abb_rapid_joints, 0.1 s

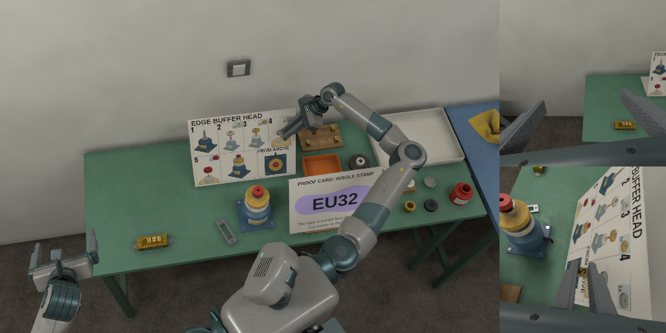R joints 91 75 -87 91 -62 73 -55, 605 -447 251, 21 52 -83, 93 -38 0, 17. L joints 107 82 -47 127 -81 90 36, 465 402 577, 79 -21 -58, -25 -97 1, 128. Torso joints 741. Base. Camera -194 318 1878, 40 -30 -87, -54 -84 4
T_ROB_R: MoveAbsJ [91.3,74.6,-87.1,91.0,-62.4,73.0,-54.5], vmax, fine, tool0;
T_ROB_R: g_MoveTo 16.9;
T_ROB_L: MoveAbsJ [107.5,82.1,-46.7,127.0,-80.7,90.0,36.0], vmax, fine, tool0;
T_ROB_L: g_MoveTo 128.0;
Set_torso [741.3];
Set_base [0.0,0.0,0.0];

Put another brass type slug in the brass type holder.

T_ROB_R: MoveAbsJ [90.8,72.4,-86.7,99.5,-65.5,68.1,-44.4], vmax, fine, tool0;
T_ROB_R: g_MoveTo 8.2;
T_ROB_L: MoveAbsJ [107.5,82.1,-46.8,127.0,-80.7,90.0,36.0], vmax, fine, tool0;
